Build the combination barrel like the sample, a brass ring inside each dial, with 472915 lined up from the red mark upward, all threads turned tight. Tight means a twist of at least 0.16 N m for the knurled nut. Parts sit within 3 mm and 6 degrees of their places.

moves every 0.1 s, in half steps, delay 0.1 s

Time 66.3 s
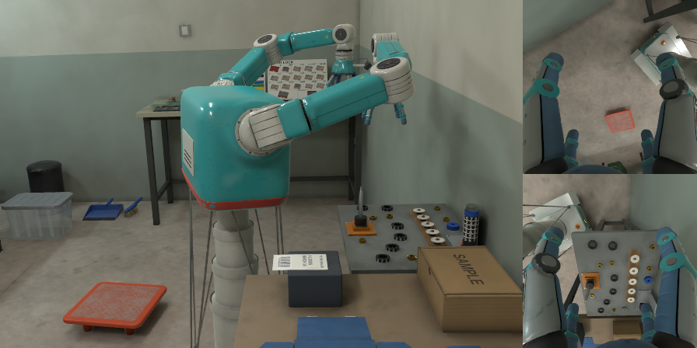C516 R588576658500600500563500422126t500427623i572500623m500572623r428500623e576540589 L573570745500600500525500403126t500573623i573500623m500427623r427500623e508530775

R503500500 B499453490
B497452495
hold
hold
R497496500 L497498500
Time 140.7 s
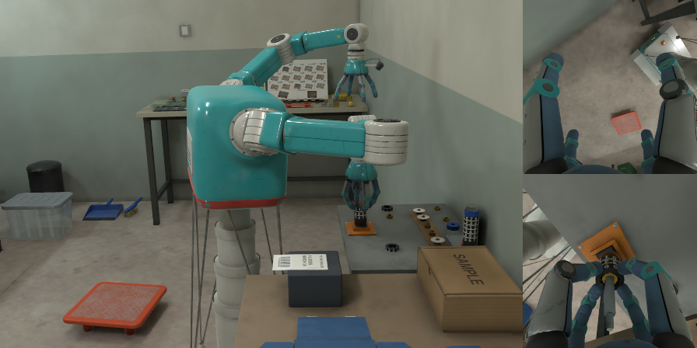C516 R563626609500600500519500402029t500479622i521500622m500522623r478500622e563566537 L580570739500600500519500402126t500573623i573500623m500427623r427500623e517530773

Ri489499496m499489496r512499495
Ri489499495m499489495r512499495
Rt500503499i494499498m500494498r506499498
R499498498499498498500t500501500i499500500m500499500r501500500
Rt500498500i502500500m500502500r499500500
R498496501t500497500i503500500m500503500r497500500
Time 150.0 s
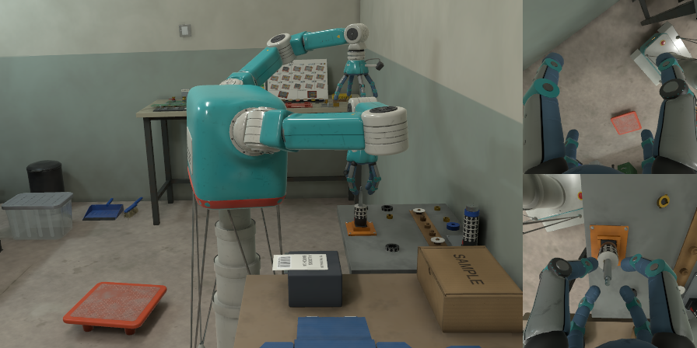C516 R564612609500600500569500427041t500473623i527500623m500527623r473500623e562558537 L580570739500600500519500402126t500573623i573500623m500427623r427500623e517530773

R590496550
R603518557500504500500e543518567
R607528562e540522572
R609528561499504498500e538520582
R609528561499504498500
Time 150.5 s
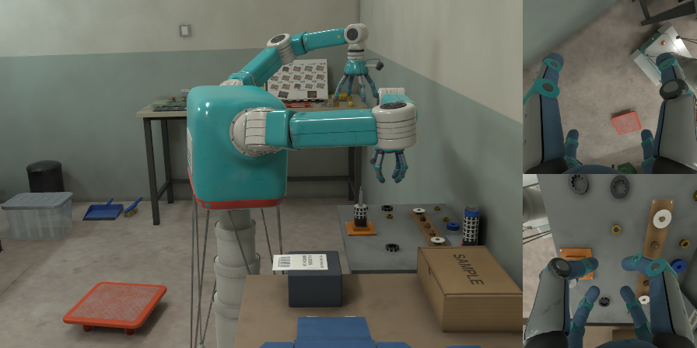C516 R584610621499600500567500426042t500473623i527500623m500528623r473500623e571560553 L580570739501600500519500402126t500573623i573500623m500427623r427500623e517531773

R609528561501504497500
R606540558
R600550554501502497500
R576564542
R551570529499502498500
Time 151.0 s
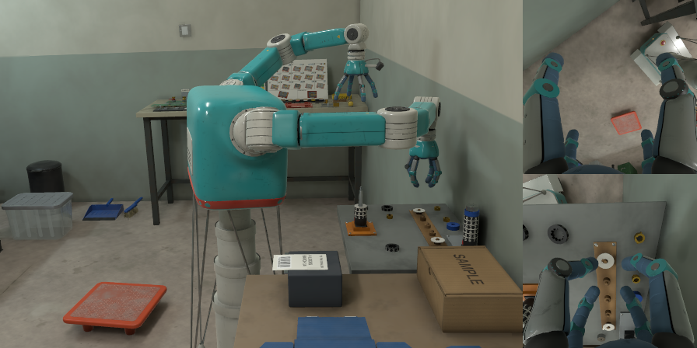C516 R615621640499600500564501424042t500473623i527500623m500528623r473500623e578567578 L580570739500600500519500402126t500573623i573500623m500427623r427500623e517530773

R528558515
R511538506
R500518500501500497500
R497504499
hold
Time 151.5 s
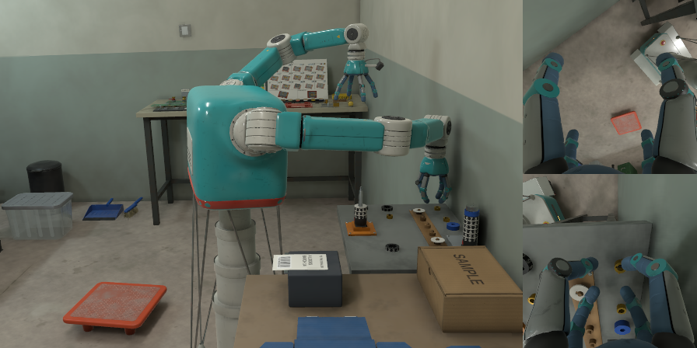C516 R622634644499600500564500423042t500473623i527500623m500528623r473500623e577574588 L580570739500600500519500402126t500573623i573500623m500427623r427500623e517530773

hold
R506498500t500505500i496500500m500495500r504500500
R512502497
R514514498t500505500i496500500m500495500r504500500
R513524499t500504500i495500500m500495500r504500500
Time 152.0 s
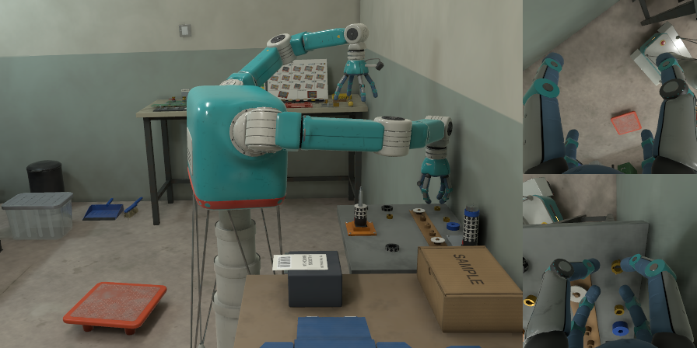C516 R624635644500600500564500423035t500476623i525500623m500525623r475500623e577574589 L580570739500600500519500402126t500573623i573500623m500427623r427500623e517530773

R508524499r504500500
R502518499t500503499i495500499m500494498r505500499
R497512499t500501500i498500500m500498500r502500500
Rt500503499i496500499m500496499r503500499
R498500501t500499500i501500500m500501500r499500500
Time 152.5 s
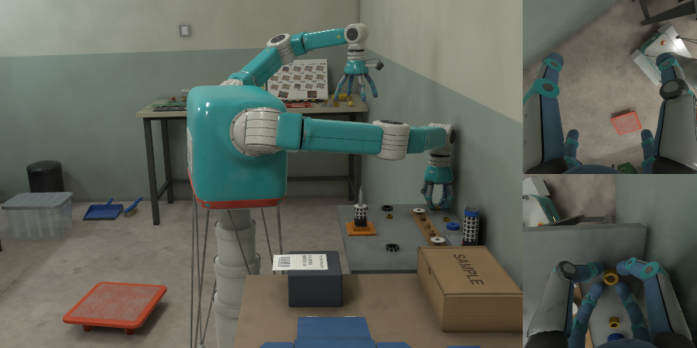C516 R626641644500600500564500423025t500481623i520500623m500519622r480500623e577577591 L580570739500600500519500402126t500573623i573500623m500427623r427500623e517530773

Rt500499501i501500501r500500501
Rt500499501i501500501m500502501
Rt500499501i501500501
Rt500503500i497500500m500497500r503500500
Rt500505500i495500500m500495500r505500500
R499498498m500495500r505500500
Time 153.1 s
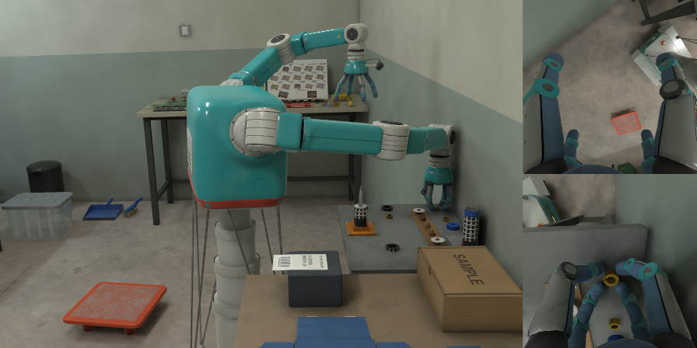C516 R626641644500600500564500423025t500481623i519500623m500519623r481500623e577577592 L580570739500600500519500402126t500573623i573500623m500427623r427500623e517530773

Rt500504500i495500500m500495500r505500500
Rt500503499i495500498m500495498r506500498
Rt500506497i490500495m500490495r510500495
R498496501t500509495i487500493m500487493r513500493
R498484501
R496468500r511500494
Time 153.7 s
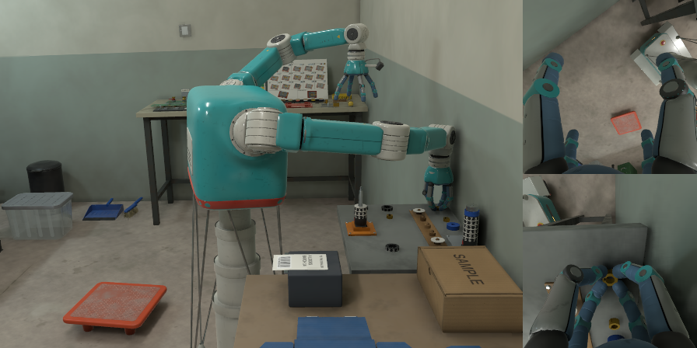C516 R626641644500600500564500423014t500487623i514500623m500514623r487500623e577577592 L580570739500600500519500402126t500573623i573500623m500427623r427500623e517530773

R486448493t500507496
R470432484500498500500
R445426471500494500500
R421428461500492500500
R407438452500492500500
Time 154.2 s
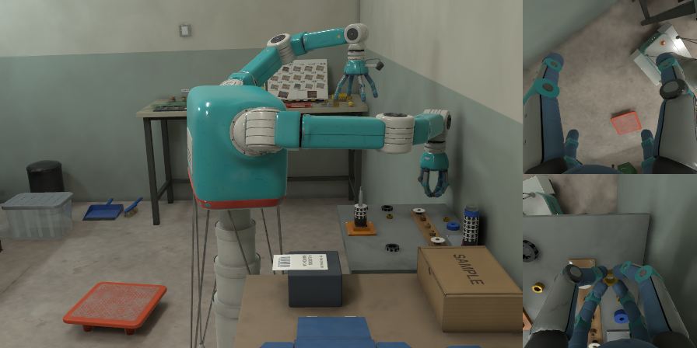C516 R620628640500600500565500424013t500487622i514500623m500514623r487500622e578570581 L580570739500600500519500402126t500573623i573500623m500427623r427500623e517530773

R402446450501490502500
R399452449501488502500
R400452450499490503500
R399454449499490503500
R397456449501490502500
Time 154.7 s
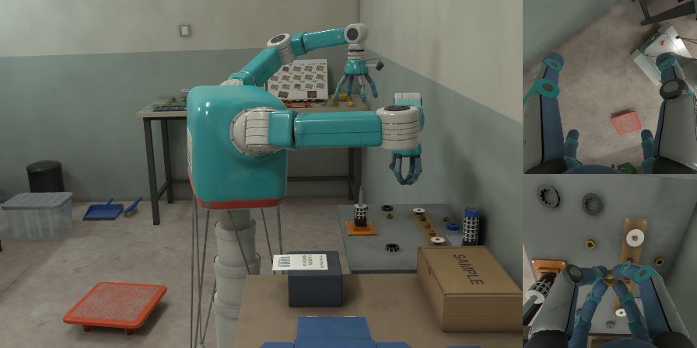C516 R595614627501600500572500431013t500487622i514500623m500514623r487500622e573562557 L580570739500600500519500402126t500573623i573500623m500427623r427500623e517530773

R394464448501490502500
R396474447501490502500
R410488455499492503500
R427500465
R454506478501498502500
